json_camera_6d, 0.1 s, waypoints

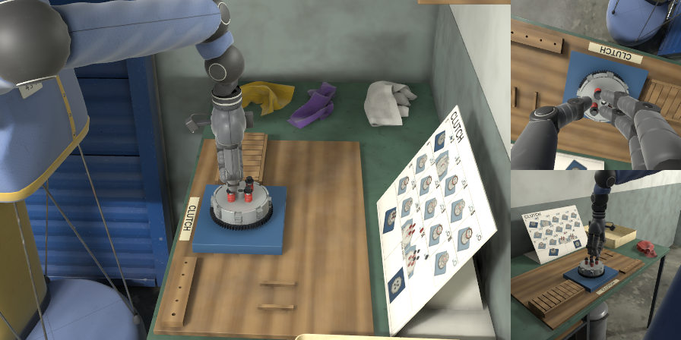R -49 16 1523, 4 83 56, -11 -55 83, 12, tips 0 -18 177, 15 17 178, -15 17 178. Base. Camera 1805, -3 -83 -56
{"arm": {"position": [-0.049, 0.016, 1.523], "rotation": [-0.994, 0.090, -0.069, -0.107, -0.551, 0.828], "gripper": 0.012, "thumb": [0.000, -0.018, 0.177], "index": [0.015, 0.017, 0.178], "middle": [-0.015, 0.017, 0.178]}, "base": [0.000, 0.000, 0.000]}

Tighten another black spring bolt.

{"arm": {"position": [-0.042, 0.015, 1.522], "rotation": [-0.855, 0.309, -0.416, -0.517, -0.461, 0.721], "gripper": 0.013, "thumb": [0.000, -0.019, 0.177], "index": [0.015, 0.017, 0.178], "middle": [-0.015, 0.016, 0.178]}, "base": [0.000, 0.000, -0.001]}
